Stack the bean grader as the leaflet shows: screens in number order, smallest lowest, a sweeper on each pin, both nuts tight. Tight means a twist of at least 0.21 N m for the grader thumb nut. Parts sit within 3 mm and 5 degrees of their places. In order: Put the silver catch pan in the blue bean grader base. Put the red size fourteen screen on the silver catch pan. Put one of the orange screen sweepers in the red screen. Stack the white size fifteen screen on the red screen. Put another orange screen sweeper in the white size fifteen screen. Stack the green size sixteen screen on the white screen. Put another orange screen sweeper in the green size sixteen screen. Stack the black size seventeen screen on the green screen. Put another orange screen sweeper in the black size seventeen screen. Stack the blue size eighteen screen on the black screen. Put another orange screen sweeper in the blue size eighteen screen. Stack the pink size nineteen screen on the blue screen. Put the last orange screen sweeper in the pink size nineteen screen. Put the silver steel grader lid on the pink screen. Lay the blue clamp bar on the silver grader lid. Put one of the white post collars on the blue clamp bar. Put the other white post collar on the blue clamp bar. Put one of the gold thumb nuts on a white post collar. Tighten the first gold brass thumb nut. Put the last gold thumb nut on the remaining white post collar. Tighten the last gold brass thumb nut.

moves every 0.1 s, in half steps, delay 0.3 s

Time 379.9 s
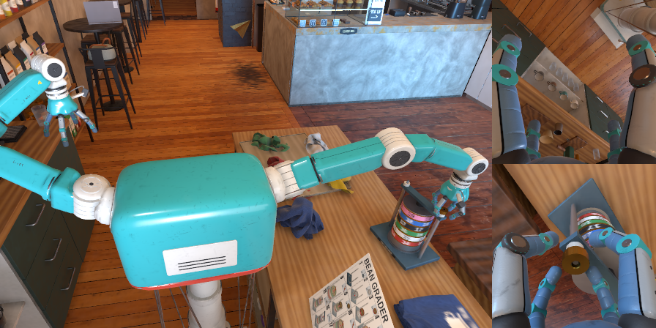C537 R675699453500600500448500585047t500470623i530500623m500530623r470500623e605628443 L356640478500600499598500520126t500573623i573500623m500427623r427500623e323620423

R500498500503390499500
R500498500501390498500e499498506
R501498498501392498500
R499498497500392500500
R500498500501390498500
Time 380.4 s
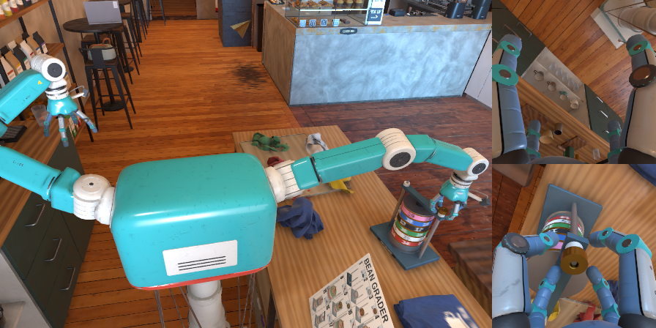C537 R675699453500600501400500498047t500470623i530500623m500530623r470500623e605628443 L356640478500600499598500520126t500573623i573500623m500427623r427500623e323620423

R500498500501390498500
R500498500501392498500
R501498498502392501500
R501498498502392501500
R500498500501390498500
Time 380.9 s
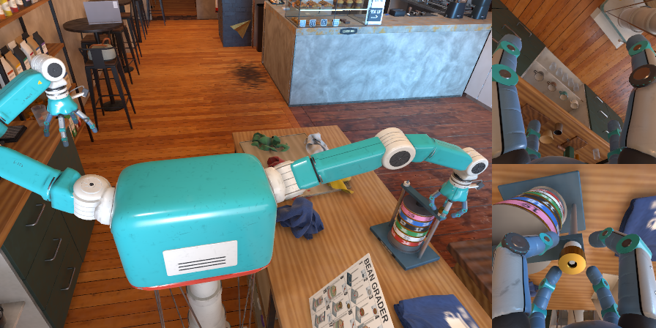C537 R675699453501600500450500413047t500470623i530500623m500530623r470500623e605628443 L356640478500600499598500520126t500573623i573500623m500427623r427500623e323620423

R498498499501390498500
R498498499501390498500
R500498500501392498500
R500498500500392500500
R501498498500390500500
